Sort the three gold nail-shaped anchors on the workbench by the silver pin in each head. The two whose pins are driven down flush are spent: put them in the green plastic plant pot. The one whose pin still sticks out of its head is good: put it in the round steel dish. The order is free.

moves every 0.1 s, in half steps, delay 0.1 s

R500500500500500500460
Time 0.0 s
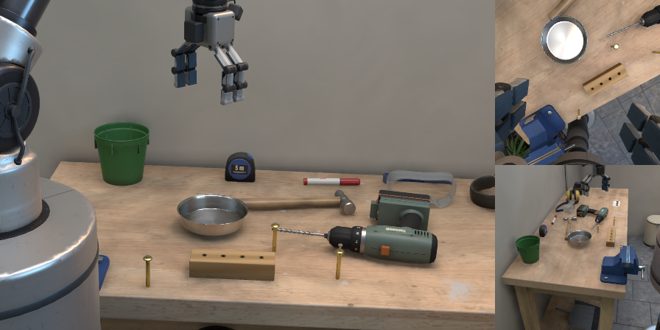C522 R486618619500600500569500428120e446520556

R495506491501498498460
R486518476504496498460
R473530456508494496460
R463542438511492493460
R457552425512490491460
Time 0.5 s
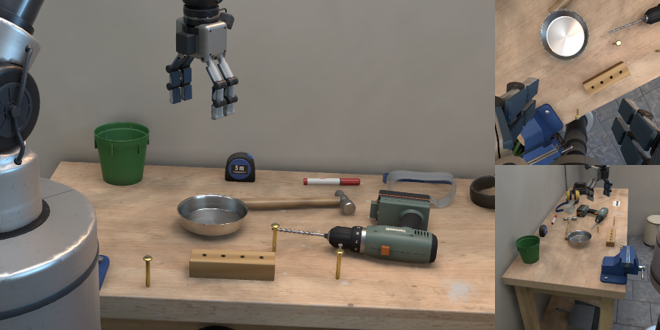C522 R481624611503600505572501431093e442515549

R454554423512490491460
R455558424512490491464
R457562425510490490500
R460568431510490490500
R461574436510488490500
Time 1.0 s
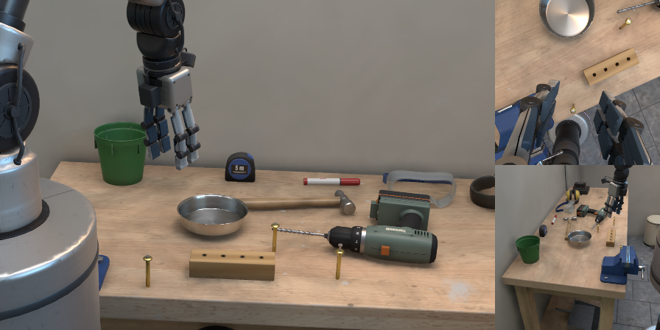C522 R469641591511598517579502438048e438509542

R468582447510490490500
R475588457510490490500
R485578473509492492500
R493558487506494492500
R498534496504496495500
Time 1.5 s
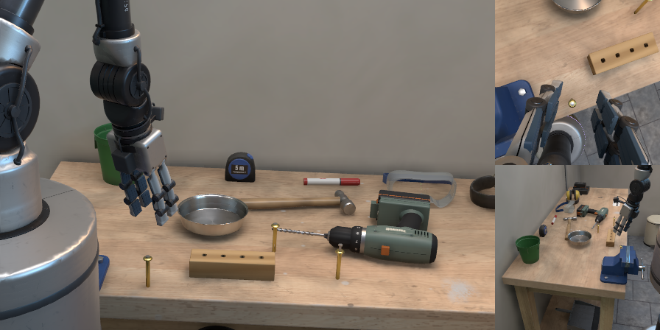C522 R464661581517595527584500445048e446519554

R498514499
hold
hold
R502522504504500498500
R503546505509500495500
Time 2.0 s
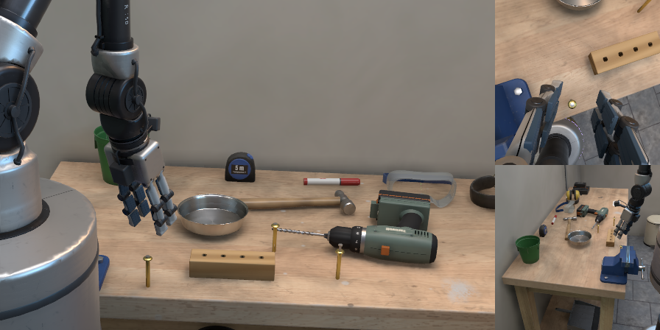C522 R463664581518594529584500446048e448522557

R502566504512500491500
R500570503516500490460
R497560498515500491460
R497542495509500495460
R500522497505500497460
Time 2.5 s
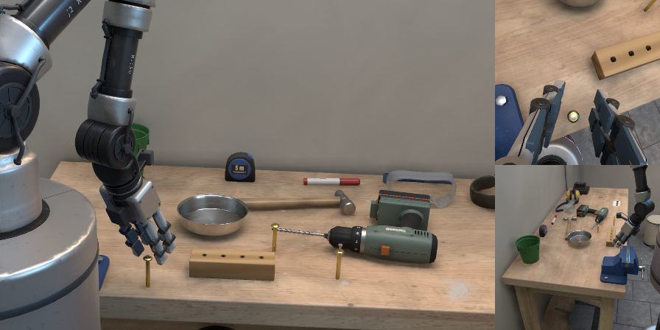C522 R464680582525589539584500446034e457543572

R498508499501500498466
R500500500
hold
hold
hold
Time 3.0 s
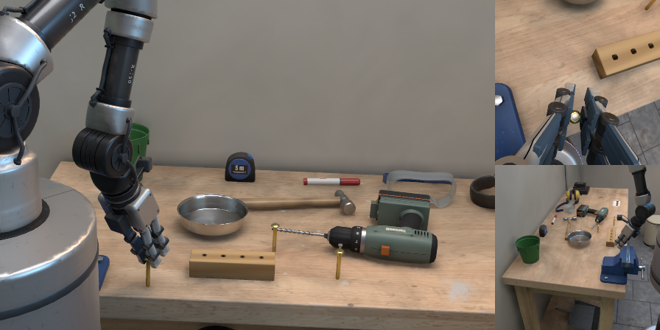C522 R464681582526588539584500446015e457544572

R504480508
R509458517
R516432525
R519412530
R516400535501498498500
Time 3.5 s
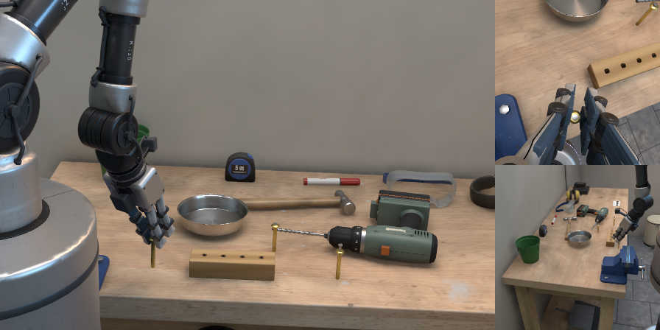C522 R467667587526588539584500446014e451528563

R509402540503496500500
R502412560503492500500
R495428578501488498500
R486448593501484498500
R478462602503482500500
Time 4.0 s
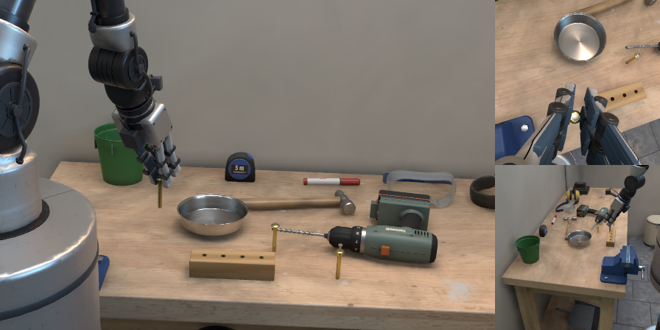C522 R466646604523588542588499453014e438513550

R473478603503482500500
R469488605503482500500
R466498608503484500500
R464502607503484500500
R463504606503484500500
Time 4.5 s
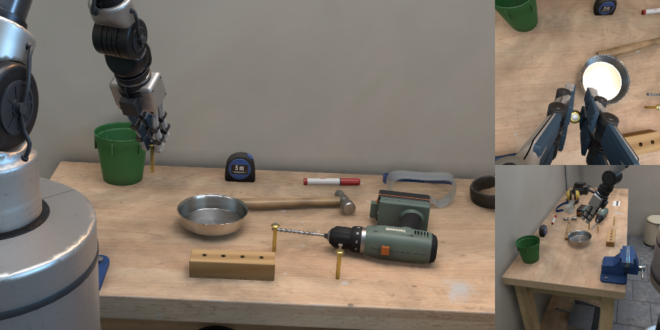C522 R458643632516587546595500468014e434518559

R463502606503486500500
R462502607503488500500
R460504606503488500500
R460504606503488500500
R463502606503490500500
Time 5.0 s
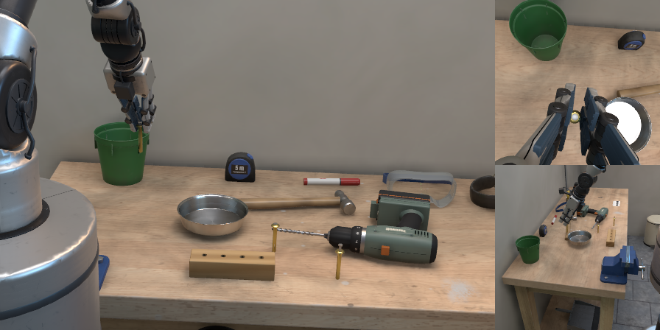C522 R449644660511587549598500479014e430529572

R464502607503490500500
R464504607504490501500
R464504607504492501500
R466504605504492498500
R467504604504492498500
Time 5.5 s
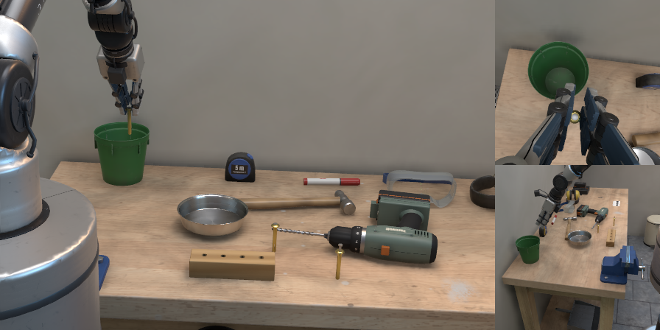C522 R439644689507586551599500487014e426547586

R469504598504494501500
R475502577504496501500
R484502553503496500500
R491502528
hold
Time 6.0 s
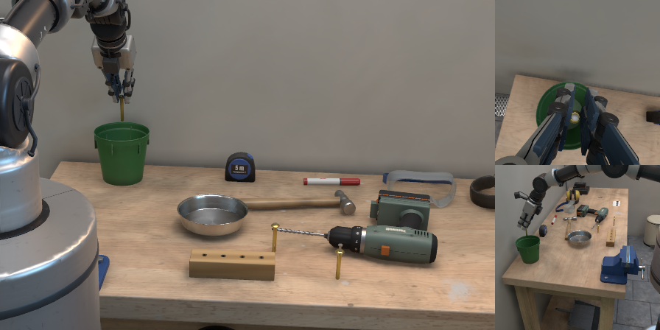C522 R433645706505585552600500491014e423568594

R502500501
hold
hold
R500500500
R501508493
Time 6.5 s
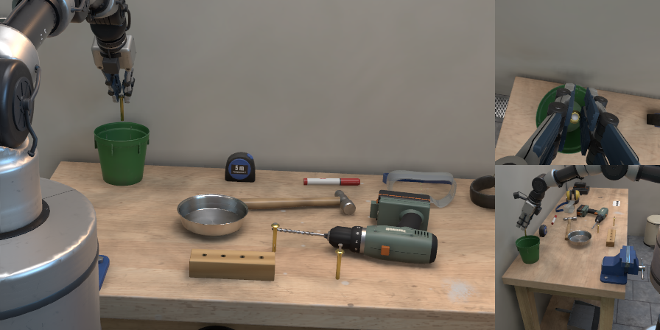C522 R433645706505585553600500491014e423568594

R501524483
R500550480497500500500
R501578488494500501500
R500600497493500502500
R500608500494500501500
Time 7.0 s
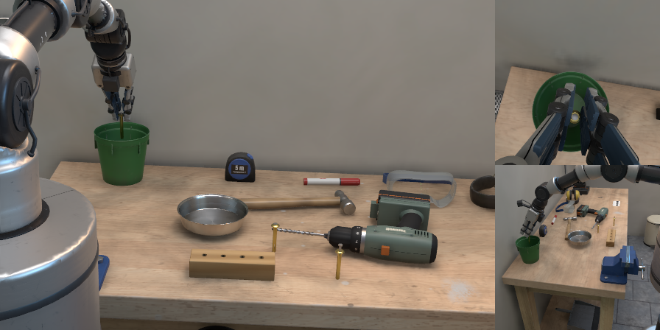C522 R433661703504587550600500491014e424575595

R500592500496500499500
R498572499
R500552500497500500500
R500538500
R500524500
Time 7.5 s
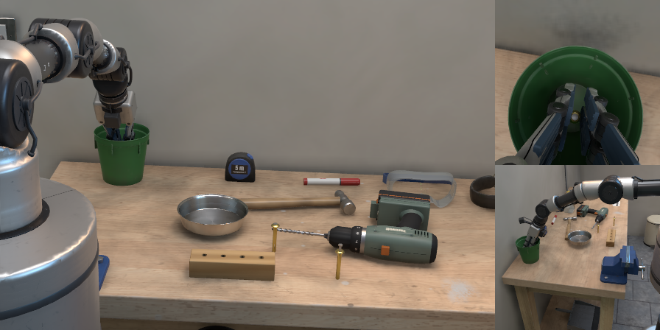C522 R433679703504588547600500491014e424596595

hold
hold
R500502500500500500510
R500502500500500500509
hold
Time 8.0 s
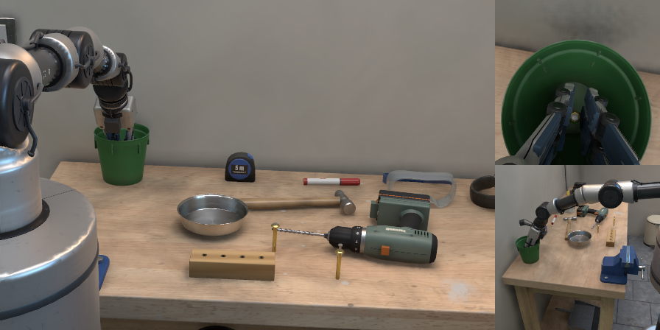C522 R433680703504588547600500491021e424597595

hold
hold
hold
hold
R500478500
R500452500
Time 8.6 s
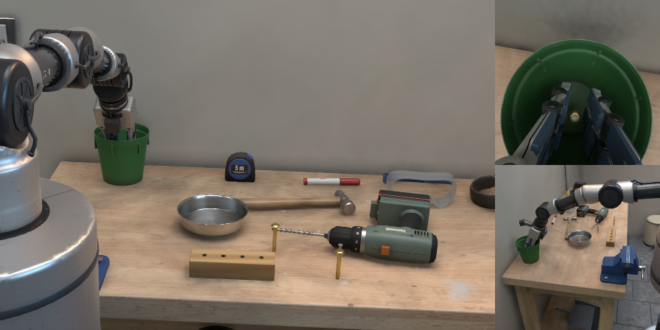C522 R433680703504588547600500491024e424595596

R500422500
R505408494497502500524
R526408477494504501500
R549426457492508501500
R567452441489512501500
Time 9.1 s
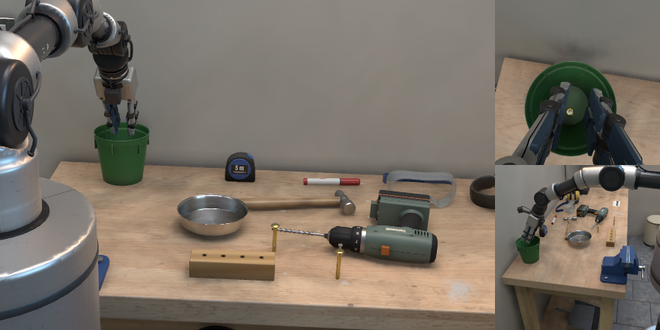C522 R437659700505589545599500489034e426571594

R577476431489514501500
R582494427490514503500
R585500427490514503500
R584504426489516501500
R584504426489516501500
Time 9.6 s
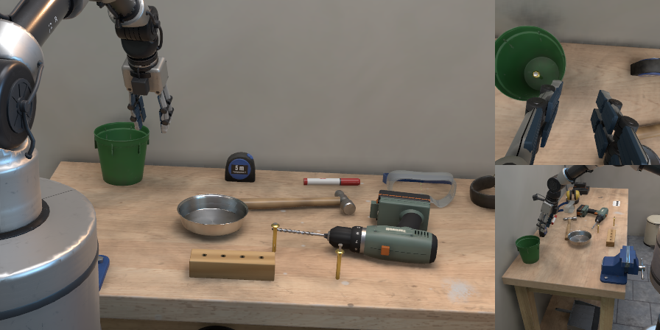C522 R457654682508593537597500477048e436555587

R584504426490516503500
R584504426490518503500
R582504427490518503500
R581502429490518503500
R582502427490518503500
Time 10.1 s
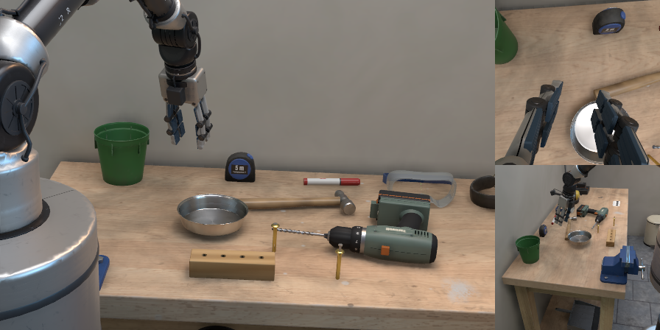C522 R479655662511596527592500462048e447548580

R584502426490518503500
R584504426492520504500
R582504427492520504500
R582502427491520505500
R582502427491520505500
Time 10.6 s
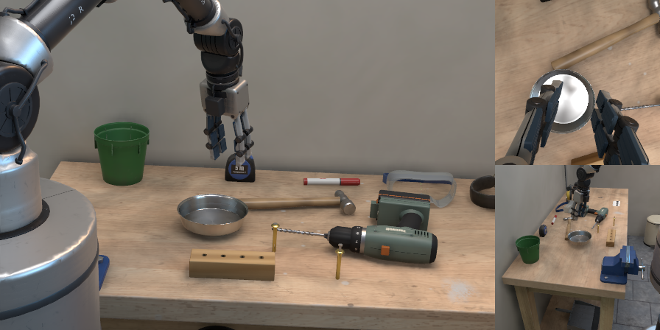C522 R501656642511598518584500446048e459547573

R582502427492520504500
R581504426492520504500
R581504426493520505500
R582504427492520507500
R582502427492520507500
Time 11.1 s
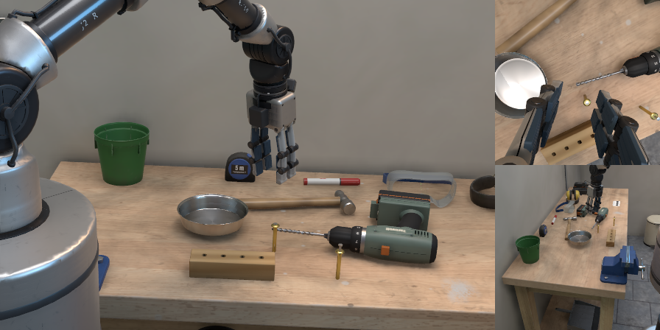C522 R523657622508599510573501432048e472550565

R581502429493520505500
R582504427493518505500
R580510428493518505500
R577518431495518506500
R571526439495516506500
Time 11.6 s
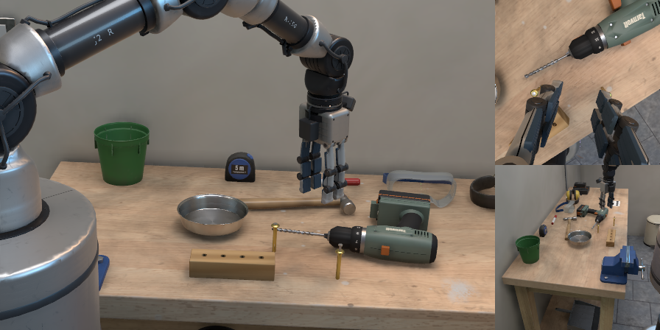C522 R545658603503600503560500420048e484560556

R550534455496512505500
R527536475496508502500
R510522490
hold
hold
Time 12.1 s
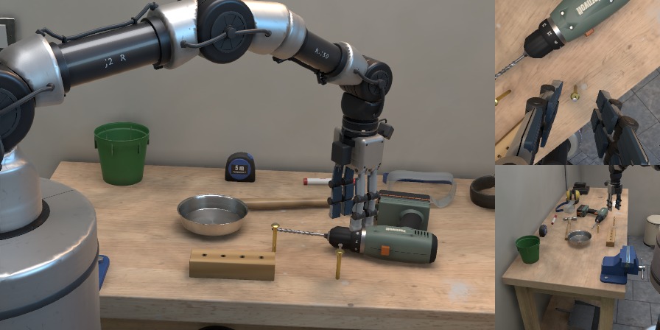C522 R554665595500600500553500415048e490571554

hold
hold
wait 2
R500500503
hold
hold
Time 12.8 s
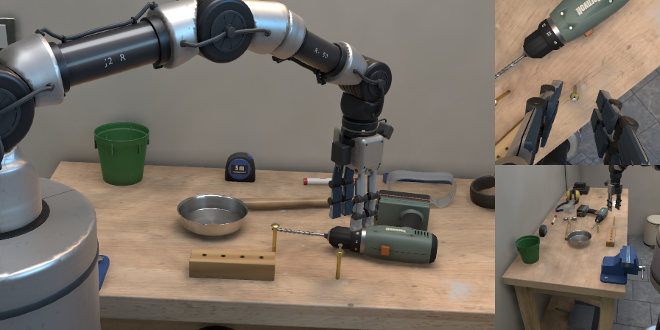C522 R554665595500600500553500415048e489571554

hold
R497522498
R495546496
R497566498
R500568497500500500460
